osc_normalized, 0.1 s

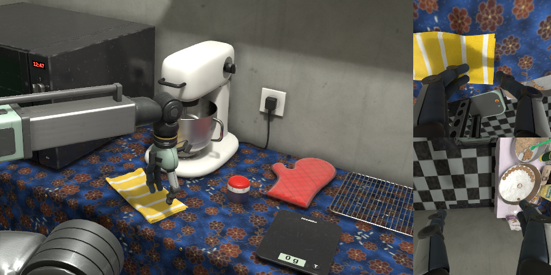R 672 50 994, 0 0 -100, 0 100 0, 126, tips 0 -75 146, 12 74 147, -12 74 147. L 310 747 821, -4 3 -100, 90 -42 -5, 46, tips 0 32 145, 12 -31 146, -12 -31 146. Camera 877 -154 1485, -40 81 -43, 88 47 6

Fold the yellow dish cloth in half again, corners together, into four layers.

[0.000, 0.000, 0.000, 0.000, 0.000, 0.000, -1.00, 0.000, 0.000, 0.000, 0.000, 0.000, 0.000, 0.000, 0.000, 0.000, 0.012, 0.003, -0.043, 0.000, 0.000, 0.000, 0.27, 0.000, 0.000, 0.000, 0.000, 0.000, 0.000, 0.000, 0.000, 0.000]
